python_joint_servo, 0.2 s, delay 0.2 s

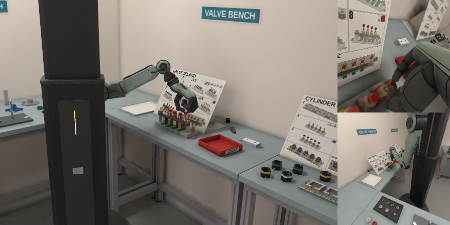R joints 95 10 107 -15 -84 22, -9 -543 112, -1 1 -100, -51 -86 0, 4, tips 22 39 129, 25 69 131, 8 54 76, -13 51 67. Torso joints 697. Base. Camera -1638 -73 666, 93 -21 -31, -22 -98 3
arm.servo_j([1.667, 0.180, 1.872, -0.268, -1.460, 0.379])
arm.gripper.move(0.004)
arm.move_thumb(0.022, 0.039, 0.129)
arm.move_index(0.025, 0.069, 0.131)
arm.move_middle(0.008, 0.054, 0.076)
arm.move_ring(-0.013, 0.051, 0.067)
torso.move(0.697)
base.move(0.000, 0.000, 0.000)

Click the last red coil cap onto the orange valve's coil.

arm.servo_j([1.673, 0.168, 1.876, -0.250, -1.440, 0.387])
arm.gripper.move(0.000)
arm.move_thumb(0.023, 0.044, 0.126)
arm.move_index(0.026, 0.064, 0.128)
arm.move_middle(0.008, 0.053, 0.076)
arm.move_ring(-0.013, 0.051, 0.068)
